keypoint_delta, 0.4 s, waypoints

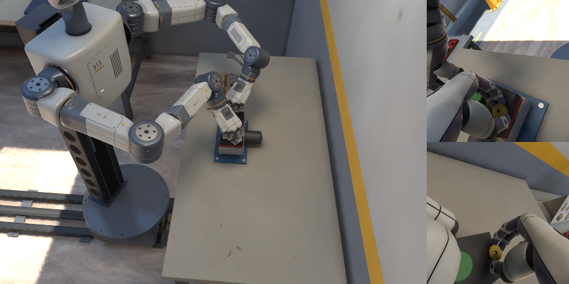R 68 1039 878, 1 100 0, 66 -1 -75, 18, tips 13 30 124, 24 63 125, 6 62 124, -10 43 57, -22 42 51. L 78 1040 1011, 0 100 0, 63 0 77, 17, tips 19 -31 124, 24 -62 125, 6 -63 125, -10 -43 56, -22 -42 51. Base. Camera 1144, 0 77 63, 100 0 0

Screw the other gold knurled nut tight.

R503500501489499495511499507t500496500i500503500m500503500r500500500l500500501 L503500499491500511507500491t500503500i501497500m500497500r499501499l500500500 B500500500
